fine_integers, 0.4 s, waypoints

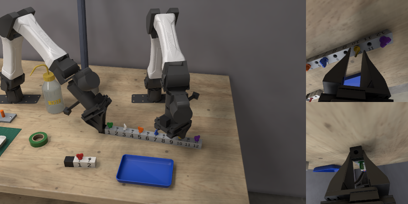R 278 94 20, 15 59 -79, -97 24 0, 25. L 348 382 44, 1 -1 -100, 74 67 0, 28. Camera 1117 256 710, -82 3 -57, 3 100 1
27840,9417,1965,-15809,20217,5360,2467,34784,38219,4399,12771,28618,-61,2761

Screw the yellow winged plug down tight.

27855,9405,1965,-15797,20224,5347,1434,34962,38370,4445,-796,31281,-74,3247
